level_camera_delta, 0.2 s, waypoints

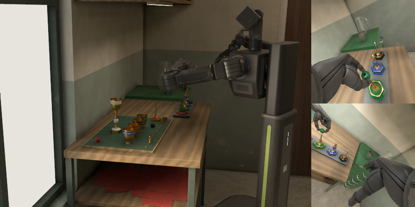R 451 365 2628, 0 100 0, -90 0 43, 81, tips 13 -10 103, 18 89 104, 3 90 105, -11 90 102, -24 88 86. L 181 486 2436, 27 96 13, 43 0 -90, 11, tips 13 -23 104, 13 -55 105, 6 -38 53, -8 -36 47, -18 -35 43. Base. Camera 1394, 0 23 97, 100 -1 0

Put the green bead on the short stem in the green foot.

R500500500500500500500t500500500 L502506500500500500489t502487496i502512496m500500500r500500500l500500500 B500500500
